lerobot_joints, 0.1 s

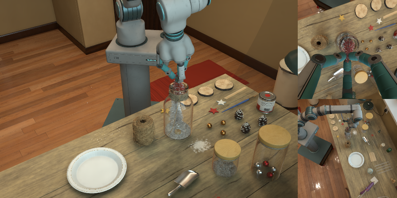R joints -31 42 3 47 9 100 -54, 581 314 296, -26 3 -97, 8 100 1, 8, tips 0 -14 177, 12 7 178, -11 6 178. Camera 1519 426 889, -79 -18 -59, -20 98 -4
{"j1.pos": -31.4, "j2.pos": 42.2, "j3.pos": 3.3, "j4.pos": 46.7, "j5.pos": 9.1, "j6.pos": 99.7, "j7.pos": -53.6, "grip.pos": 4, "thumb_x.pos": 0.0, "thumb_y.pos": -14.1, "thumb_z.pos": 177.5, "index_x.pos": 12.2, "index_y.pos": 6.9, "index_z.pos": 177.5, "middle_x.pos": -11.3, "middle_y.pos": 6.4, "middle_z.pos": 177.5}

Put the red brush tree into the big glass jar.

{"j1.pos": -32.0, "j2.pos": 44.0, "j3.pos": 2.6, "j4.pos": 44.7, "j5.pos": 8.2, "j6.pos": 101.5, "j7.pos": -58.9, "grip.pos": 0, "thumb_x.pos": 0.0, "thumb_y.pos": -10.3, "thumb_z.pos": 175.6, "index_x.pos": 9.0, "index_y.pos": 4.3, "index_z.pos": 175.5, "middle_x.pos": -8.9, "middle_y.pos": 4.4, "middle_z.pos": 176.2}
